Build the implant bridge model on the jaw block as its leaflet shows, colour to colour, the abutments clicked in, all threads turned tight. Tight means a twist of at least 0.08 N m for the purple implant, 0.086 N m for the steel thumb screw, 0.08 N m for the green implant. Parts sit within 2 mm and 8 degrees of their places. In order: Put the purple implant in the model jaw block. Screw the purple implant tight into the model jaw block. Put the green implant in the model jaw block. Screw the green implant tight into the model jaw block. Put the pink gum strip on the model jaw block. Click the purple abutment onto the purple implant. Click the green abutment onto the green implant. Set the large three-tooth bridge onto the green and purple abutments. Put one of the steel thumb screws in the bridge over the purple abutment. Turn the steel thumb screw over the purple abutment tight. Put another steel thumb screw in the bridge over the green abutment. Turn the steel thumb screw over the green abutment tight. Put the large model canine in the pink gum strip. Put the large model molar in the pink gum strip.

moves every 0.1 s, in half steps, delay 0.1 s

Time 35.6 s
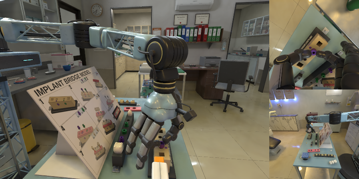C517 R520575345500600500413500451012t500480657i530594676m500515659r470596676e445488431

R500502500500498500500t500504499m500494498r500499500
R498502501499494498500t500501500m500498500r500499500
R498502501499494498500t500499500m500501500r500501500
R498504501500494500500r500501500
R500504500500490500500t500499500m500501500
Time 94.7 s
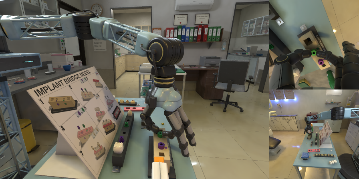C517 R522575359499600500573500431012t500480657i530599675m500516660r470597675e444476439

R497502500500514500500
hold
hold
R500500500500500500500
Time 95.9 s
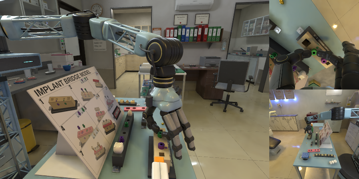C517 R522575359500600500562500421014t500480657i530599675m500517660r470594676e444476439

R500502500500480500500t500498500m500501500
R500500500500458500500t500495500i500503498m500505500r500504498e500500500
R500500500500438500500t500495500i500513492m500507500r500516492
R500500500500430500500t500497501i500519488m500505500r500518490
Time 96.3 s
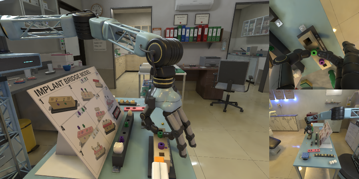C517 R522575359500600500578500438020t500477657i530601674m500520660r470596675e444476439

R500498500500428500500i500516489m500502500r500521487e500492497
R500498500500428500500i500511491m500499500r500515489
R500500503500428500500i500505496m500499500e498494501
R500498500500430500500i500503497r500506495
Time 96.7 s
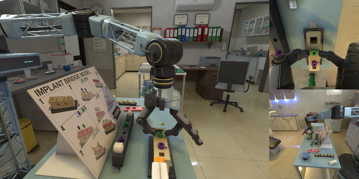C517 R522575359500600500599500487025t500475658i530617664m500523660r470620661e444474438

R500498500498430501500i500505496
R500498500498428501500i500505496e499490498
R498500501500428500500i500505496
R498500501500428500500i500504496e500492497
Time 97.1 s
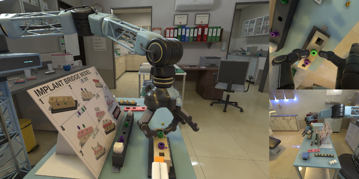C517 R522575359500600500591500541025t500475658i530621660m500523660r470625657e444472438

R500498500500428500500
R498500501500430500500i500503497e500492497
R500498500500430500500i500505496
R498500501498428501500
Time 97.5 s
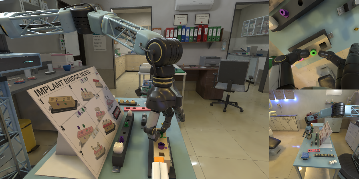C517 R522575360500600500558500582025t500475658i530621660m500523660r470625657e444469437

R500500500498428501500i500503497e499490496
R499498498500428500500
R499498498500434500500e499490496
R499498498500460500500
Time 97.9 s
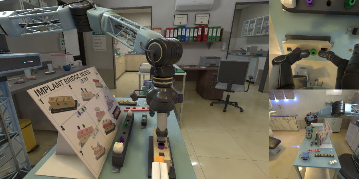C517 R522575360500600500507500600025t500475658i530625657m500523660r470625657e444466435

R498500501500486500500
hold
hold
R502500499500504500500t500502500m500498500
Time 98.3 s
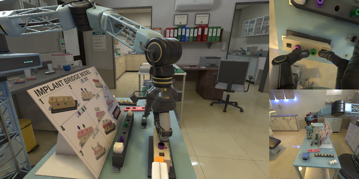C517 R522575360500600500495500600025t500475658i530625657m500523660r470625657e444466435

R502502499500506500500t500505500m500495500
R500500500500510500500m500495500
R500500500500520500500t500504500m500495500
R500500500500540500500t500499500m500495500e501510504
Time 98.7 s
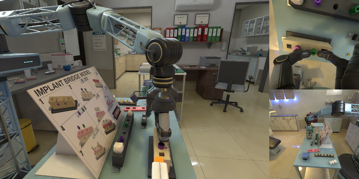C517 R522575360500600500501500600017t500478658i530625657m500518660r470625657e444466435

R500500500500562500500m500495500
R500500500500572500500t500500499i500499501m500498499e501514507
R500500500500572500500t500504498i500496504m500496497r500496503
R502502499500572500500t500506497i500493506m500493495r500493506e501516504
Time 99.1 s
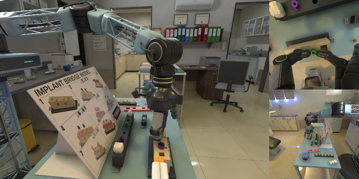C517 R522575360500600500545500589015t500478658i530625657m500516660r470624657e444468436

R502500499502572499500t500506497i500493506m500492495r500492506
R500500500502572499500t500503499i500492506m500496498r500492506e500510506
R499500498500572500500i500492506r500492506
R499502498500572500500t500502499i500493505r500494505e501514504
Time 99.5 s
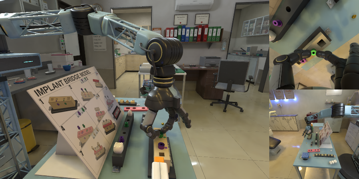C517 R522575359500600500585500553013t500479657i530616665m500516659r470615664e444470437

R499502498500572500500i500495504r500494504
R499502498500572500500e500514506
R499502498500572500500i500500499
R499502498500572500500i500505496e500510503
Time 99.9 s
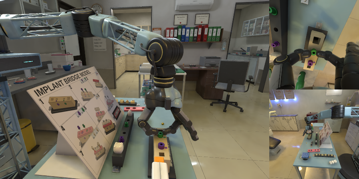C517 R522575359500600500600500501013t500480657i530610669m500516659r470608669e444473438

R499502498502572499500i500504497r500501499
R499502498502572499500i500498501e500510503
R497502500500572500500i500497502
R497502500500572500500t500501500r500501500e500510506
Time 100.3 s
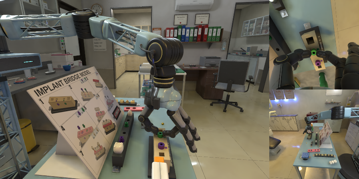C517 R522575359500600500586500449013t500480657i530611667m500516659r470608669e444475439

R497502500500566500500i500499500r500501500
R497502500500542500500r500501500
hold
Ri500501500
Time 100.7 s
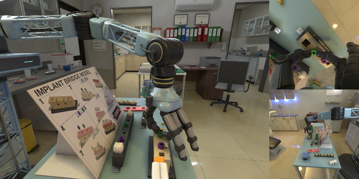C517 R522575359500600500559500419013t500480657i530609668m500516659r470610668e444476439

hold
R500500500500500500500
hold
Rt500502500m500495498
hold
R500500500
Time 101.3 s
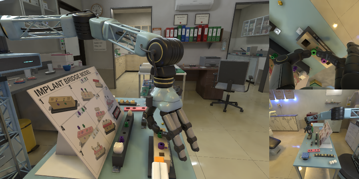C517 R522575359500600500559500419013t500480657i530611668m500516659r470610668e444476439

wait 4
R498502501500498500500t500501500m500498499
R497502500500496500500t500499500m500500501
R497502500500494500500m500501500
R500502500500494500500
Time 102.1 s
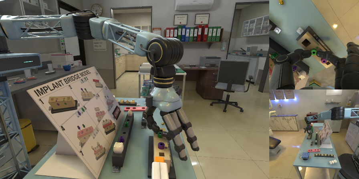C517 R522575359500600500561500421014t500480657i530611668m500517660r470610668e444476439

R500502500500490500500t500498500m500501500
R500500500500480500500t500498500m500502500
R500500500500460500500t500496500m500505500e498496501
R500500500500440500500m500505500
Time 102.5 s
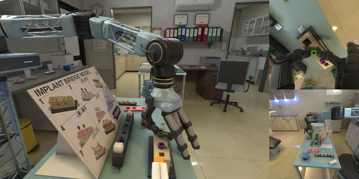C517 R522575359500600500570500429017t500478658i530611668m500518659r470610668e444476439

R500500500500430500500i500505496r500505496e499490498
R500498500500428500500i500509493r500510493
R500498500500428500500i500511492r500511492e500494497
R500498500500428500500i500509493r500508493
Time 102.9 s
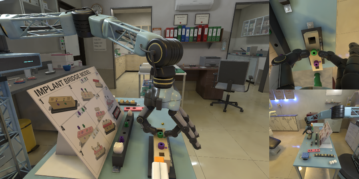C517 R522575359500600500596500474024t500475657i530617663m500523660r470618663e444473438

R498500501500430500500r500504496e498494501
R500498500500430500500i500502498r500504497
R498500501498430501500i500502498
R500500500498430501500r500504496e500494497
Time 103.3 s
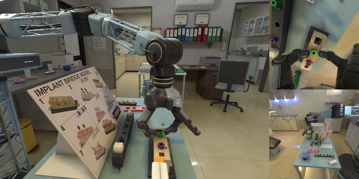C517 R522575359500600500596500527025t500475657i530623658m500523660r470622659e444472438

R501500502500428500500
R498500501500428500500e500492497
R500498500500430500500
R498498501500430500500
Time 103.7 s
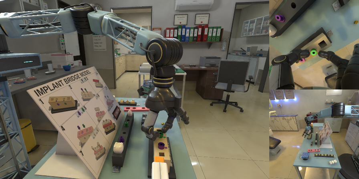C517 R522575359500600500569500573025t500475657i530625657m500523660r470624657e444470437

R500498500500428500500e499488496
R499498498500428500500
R498500501498430501500
R500500500498436501500e499490496
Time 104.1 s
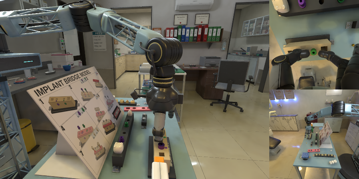C517 R522575360500600500522500598025t500475658i530625657m500523660r470624657e444467435

R499500498500460500500
R500500500500486500500
hold
hold
